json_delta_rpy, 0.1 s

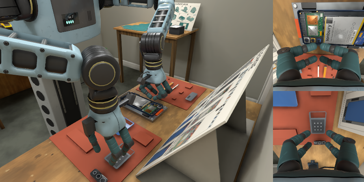R 427 -274 64, 0 0 -100, 97 -23 0, 39, tips 19 -28 131, 19 27 131, -19 27 131, -19 -28 131. L 422 35 31, 8 2 -100, -98 20 -8, 5, tips 19 10 109, 19 -11 109, -19 -10 109, -19 10 109. Base. Camera 625 -497 405, -41 76 -51, 88 47 -2

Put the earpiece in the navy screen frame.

{"right": {"grip": 0.34}, "left": {"position": {"x": -1.6, "y": 6.1, "z": 6.7}, "rotation": {"roll": 0.2, "pitch": 0.2, "yaw": 2.5}, "grip": 0.08, "thumb": {"thumb_x": 0.0, "thumb_y": 1.0, "thumb_z": 0.0}, "index": {"index_x": 0.0, "index_y": -0.9, "index_z": 0.0}, "middle": {"middle_x": 0.0, "middle_y": -1.7, "middle_z": -0.2}, "ring": {"ring_x": 0.0, "ring_y": 1.4, "ring_z": -0.1}}}
